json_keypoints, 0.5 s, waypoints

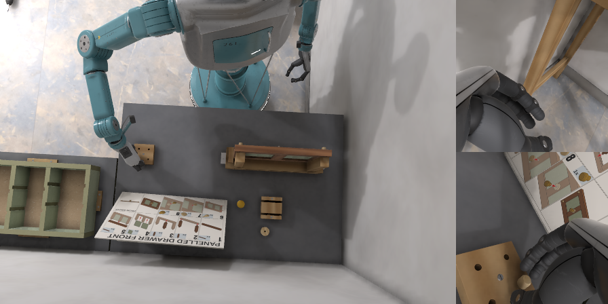R 384 -479 819, 0 0 -100, 98 22 0, 24, tips 15 27 124, 24 66 125, 6 66 125. L 156 247 621, 30 -75 -60, -74 -57 35, 20, tips 15 -29 124, 23 -64 125, 6 -64 125. Base. Camera 613 -177 2244, -12 3 -99, 24 97 0
{"right": {"points": [383.5, -479.4, 938.5, 362.1, -484.4, 818.5, 405.3, -474.6, 818.6], "thumb": [15.2, 26.9, 124.0], "index": [23.9, 66.0, 125.2], "middle": [6.1, 66.3, 124.9]}, "left": {"points": [120.7, 336.3, 693.1, 141.3, 235.5, 628.2, 170.9, 258.3, 614.4], "thumb": [14.8, -29.1, 124.1], "index": [23.4, -63.8, 125.0], "middle": [6.2, -64.3, 125.2]}, "base": [0.0, 0.0, 0.000]}

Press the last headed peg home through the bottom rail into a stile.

{"right": {"points": [383.4, -479.5, 938.9, 367.3, -483.4, 818.9, 400.2, -475.9, 818.9], "thumb": [15.3, 32.1, 124.1], "index": [23.9, 59.3, 125.3], "middle": [6.1, 60.5, 125.0]}, "left": {"points": [120.7, 336.3, 693.0, 141.2, 235.4, 628.3, 171.0, 258.4, 614.3], "thumb": [14.8, -29.0, 124.2]}, "base": [-0.1, -0.5, 0.000]}
